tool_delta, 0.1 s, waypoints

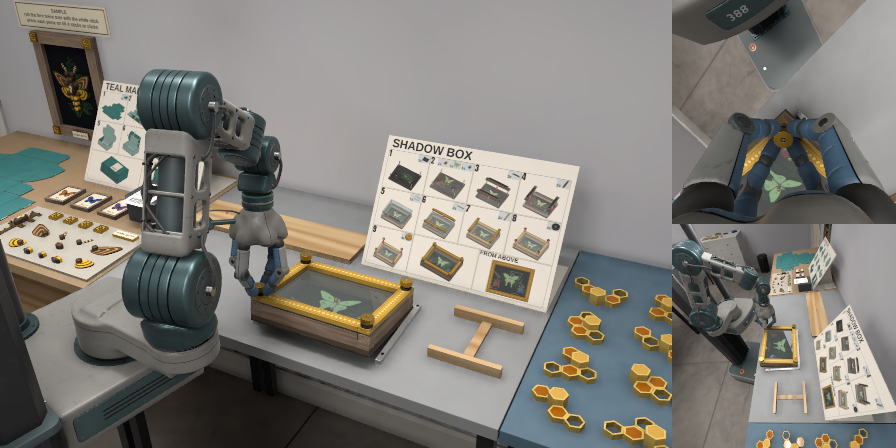R -180 745 1113, -6 98 -18, 48 19 86, 17, tips 0 -19 157, 18 0 157, 0 18 157, -18 0 157. Base. Camera 846, -2 48 88, 100 4 0

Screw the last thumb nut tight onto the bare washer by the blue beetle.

R500500498500500500485t500526485i464498475m500465475r538497473 B500500500
